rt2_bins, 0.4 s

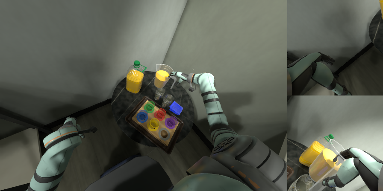R 529 -511 695, 32 14 -94, 88 33 35, 51, tips 13 7 105, 17 71 106, 3 69 106. L 459 111 650, 0 0 -100, -97 -24 0, 81, tips 13 10 103, 18 -89 104, 3 -89 105. Base. Head -29 39. Camera 244 -44 1173, 42 -37 -83, -45 -88 16

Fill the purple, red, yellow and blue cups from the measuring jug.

0 121 195 123 128 128 152 142 128 128 128 128 128 128 128 128 128 128 128 128 128 128 128 0 128 128 128 128 128 128 128 128 128 128 128 128 128 128
